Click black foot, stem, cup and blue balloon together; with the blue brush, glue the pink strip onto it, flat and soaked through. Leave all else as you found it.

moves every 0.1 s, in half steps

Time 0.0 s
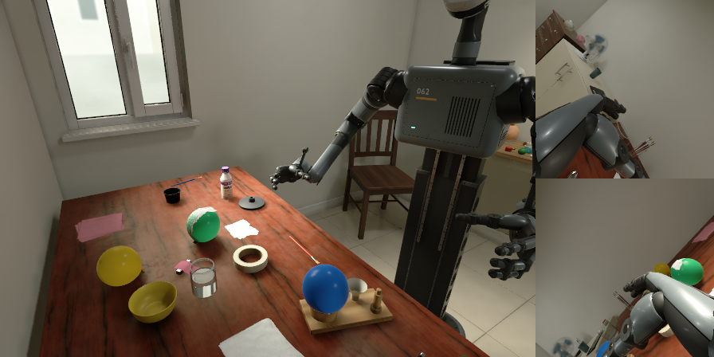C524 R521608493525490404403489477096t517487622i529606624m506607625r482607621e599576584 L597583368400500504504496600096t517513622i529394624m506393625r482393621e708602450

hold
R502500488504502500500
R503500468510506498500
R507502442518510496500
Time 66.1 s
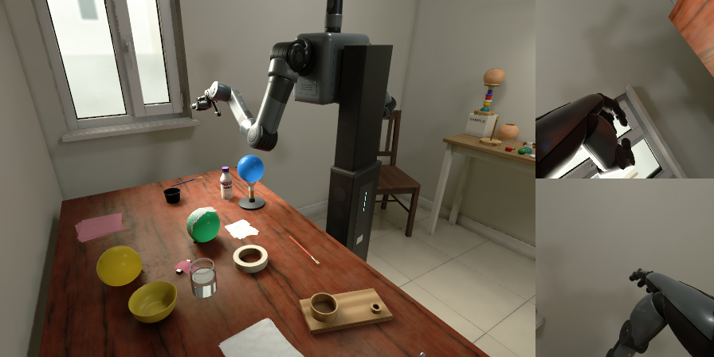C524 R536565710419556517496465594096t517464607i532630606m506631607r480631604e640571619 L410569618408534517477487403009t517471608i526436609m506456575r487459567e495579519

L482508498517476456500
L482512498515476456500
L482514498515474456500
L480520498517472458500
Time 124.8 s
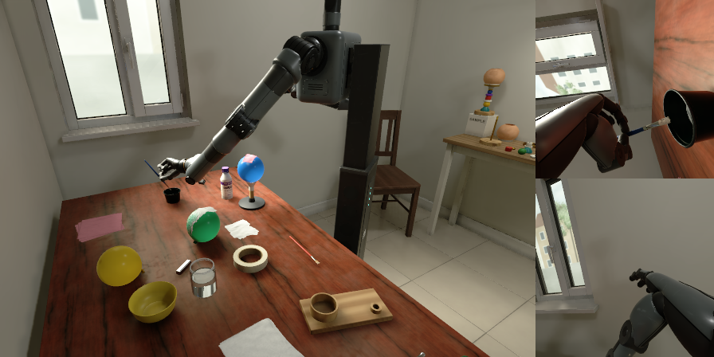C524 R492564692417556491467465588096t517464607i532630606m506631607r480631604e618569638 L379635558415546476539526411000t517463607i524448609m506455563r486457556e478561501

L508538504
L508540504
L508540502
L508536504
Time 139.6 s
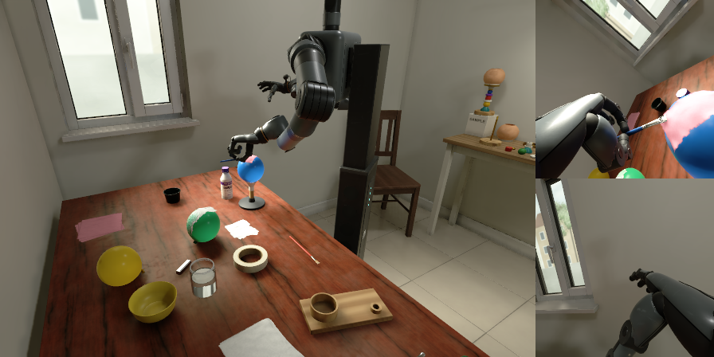C524 R492564692417556491467465588096t517464607i532630606m506631607r480631604e618569638 L467605530458590489589538475000t517464607i524448609m506455563r486457556e530536450

L494520482520502494500
L494520482520502494500
L494522484520500494500e492474492
L496524486520500492500e492478494
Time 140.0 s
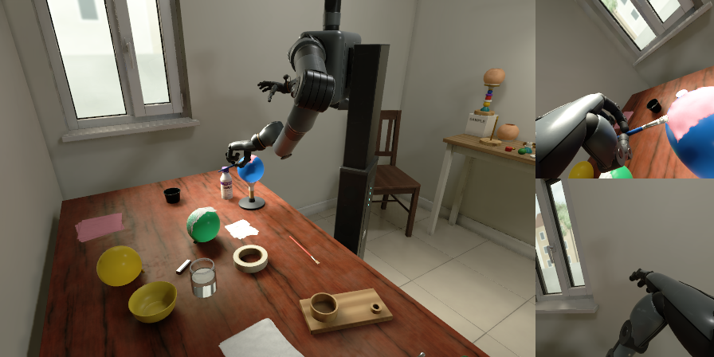C524 R492564692417556491467465588096t517464607i532630606m506631607r480631604e618569638 L466610527463593503591537480000t517464607i524448609m506455563r486457556e529529447

L496524486520500492500e496480494
L496524486520500494500e498486496
L496520488520500496500
L492504488512500496500
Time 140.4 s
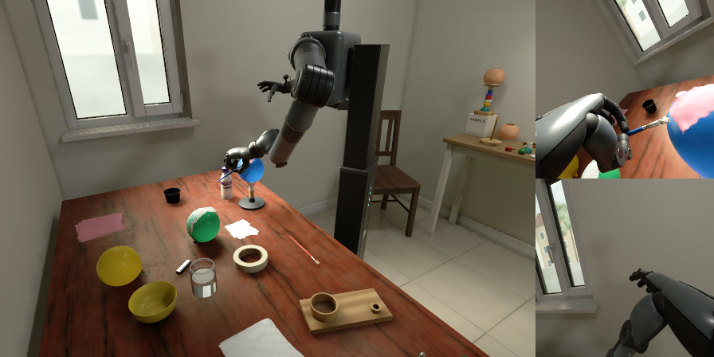C524 R492564692417556491467465588096t517464607i532630606m506631607r480631604e618569638 L465614525467593517592535485000t517463607i524448609m506455563r486457556e528526446

L492482488502500502500
L510458498486494516500
L534444505473488531500
L550442517467486541500
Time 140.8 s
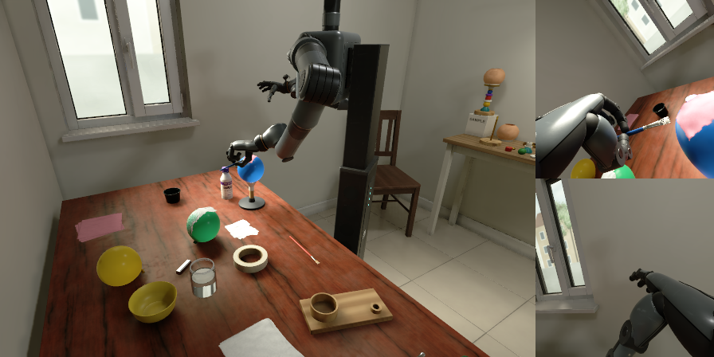C524 R492564692418556491467465588096t517464607i532630606m506631607r480631604e618569638 L468605524453588503587547485000t517463607i524448609m506455563r486457556e532525446

L559450527467486543500
L557460533469488543500
L551472533471492541500
L535492527479496528500
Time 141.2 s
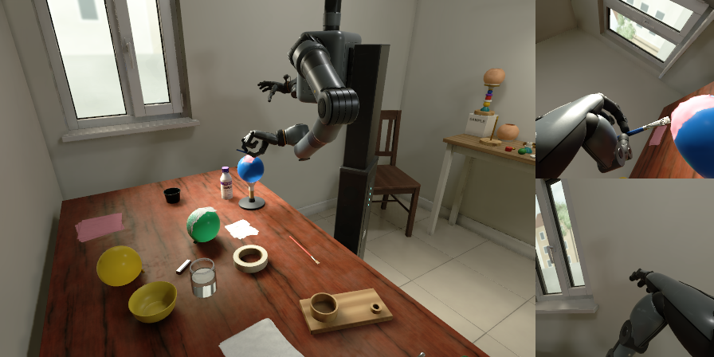C524 R492564692417556491467465588096t517464607i532630606m506631607r480631604e618569638 L479596530430568481571567479000t517463607i524448609m506455563r486457556e546540453

L518508520488498516500e509540524
L504516512494500508500
L498516504496500504500
L506506508492500506500
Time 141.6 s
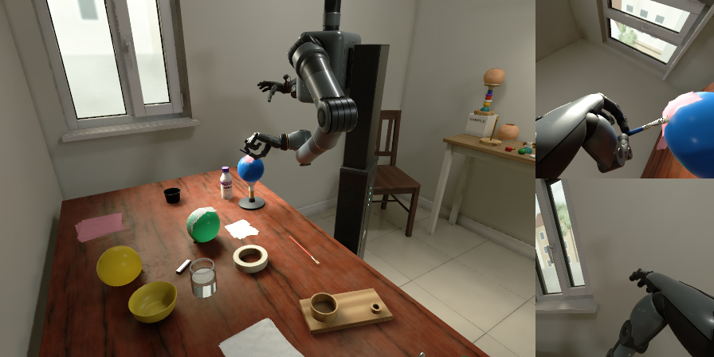C524 R492564692417556491467465588096t517464607i532630606m506631607r480631604e618569638 L480599532425562477567570475000t517464607i524448609m506455563r486457556e547547457

L514496516486500512500
L514492522482500512500
L513490526480500510500
L509490526478500508500
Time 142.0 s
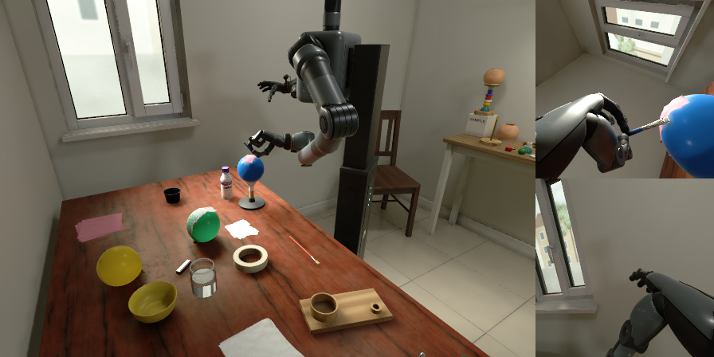C524 R492564692417556491467465588096t517464607i532630606m506631607r480631604e618569638 L483597536420552469560572466000t517463607i524448609m506455563r486457556e549552461

L507492526476500507500
L509494526476500507500
L509496526478500506500
L509496526478498508500
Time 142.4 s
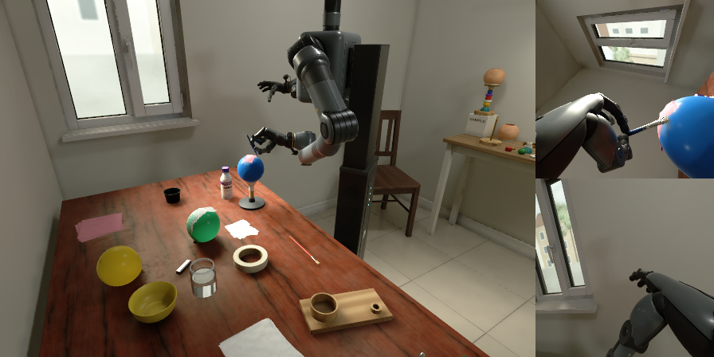C524 R492564692417556491467465588096t517464607i532630606m506631607r480631604e618569638 L484595541418541460557568453000t517463607i524448609m506455563r486457556e551557466

L509498526478498508500
L509500528476500507500
L507500528476500507500
L507502526476500507500
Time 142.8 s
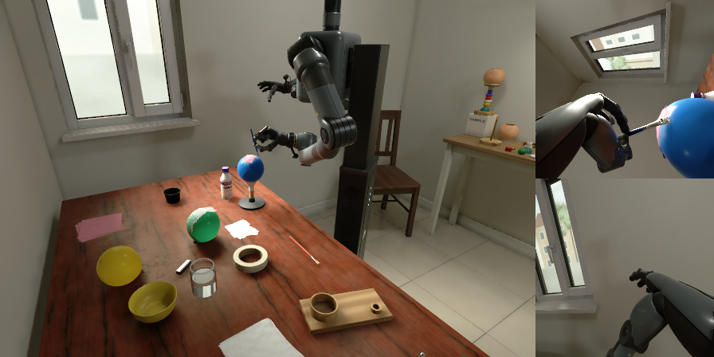C524 R492564692417556491467465588096t517464607i532630606m506631607r480631604e618569638 L486594547417529453554562442000t517463607i524448609m506455563r486457556e552562472

L509504526476500507500
L509506528476500507500
L509506526480500506500
L510496522
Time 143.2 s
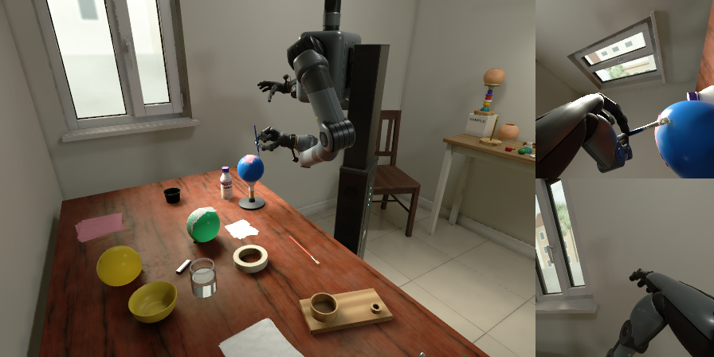C524 R492564692417556491467465588096t517464607i532630606m506631607r480631604e618569638 L488595553416517449551554433000t517463607i524448609m506455563r486457556e553566478

L510482512504500498500
L498476480526500489500
L483478448546500481500
L475488433552500479500
